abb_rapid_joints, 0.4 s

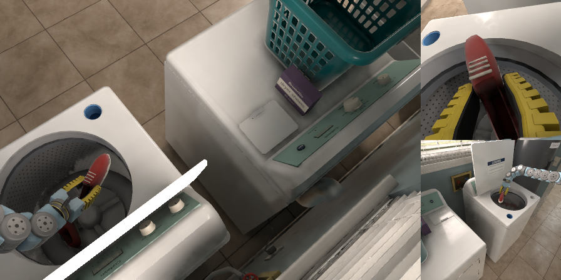R joints 64 21 -27 2 27 -34 69, 648 20 982, -19 77 -61, 97 24 0, 34. Torso joints 445. Base. Camera 1022 -17 2139, -18 32 -93, 72 68 10
MoveAbsJ [64.3,21.4,-27.1,1.7,27.4,-34.4,68.5], vmax, fine, tool0;
g_MoveTo 33.8;
Set_torso [445.0];
Set_base [0.0,0.0,0.0];

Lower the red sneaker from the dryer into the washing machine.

MoveAbsJ [64.7,21.5,-27.4,1.7,27.8,-34.5,69.0], vmax, fine, tool0;
g_MoveTo 25.1;
Set_torso [408.7];
Set_base [-0.1,0.3,0.0];
